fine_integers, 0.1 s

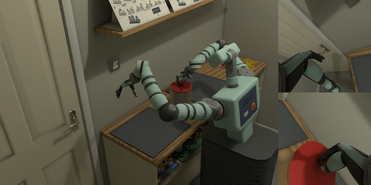R 470 -56 205, 3 -6 -100, 99 13 2, 7, tips 14 28 104, 20 47 106, 5 49 105. L 472 467 365, 0 0 -100, -80 -61 0, 81, tips 13 10 103, 18 -89 104, 3 -90 105. Base. Camera -527 1392 1168, 60 -62 -50, -74 -67 -6
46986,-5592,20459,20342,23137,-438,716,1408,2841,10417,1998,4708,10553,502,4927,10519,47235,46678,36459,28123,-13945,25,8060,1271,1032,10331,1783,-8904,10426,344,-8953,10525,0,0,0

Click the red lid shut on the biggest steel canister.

46931,-5659,19541,20343,23131,-537,0,1494,4246,9916,1860,4007,10220,471,4105,10138,47183,46638,36491,28139,-13956,10,8060,1270,1032,10331,1784,-8904,10426,344,-8953,10525,1,-19,0
